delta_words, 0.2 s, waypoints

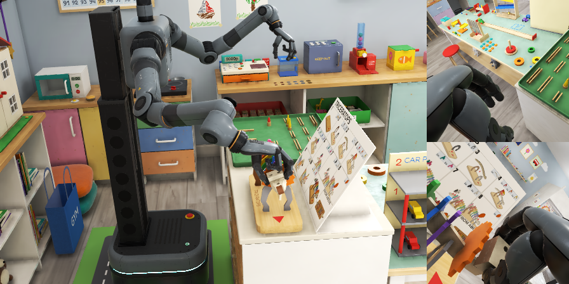R 142 637 1189, 33 93 -17, 94 -33 1, 39, tips 17 17 124, 26 73 124, 6 73 125, -14 43 57. L 295 559 2235, -22 95 -24, -92 -12 36, 42, tips 17 -17 124, 26 -76 125, 6 -76 124, -13 -40 66. Base. Camera 814, -2 40 92, 100 6 0

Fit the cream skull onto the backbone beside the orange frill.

R right 2 down 2 tipaway 0 close 14t501520496i499489498m500490497r500499500 L right 0 tipnear 1 open 1t500500500i501500500m500500500r500500500 B500500500
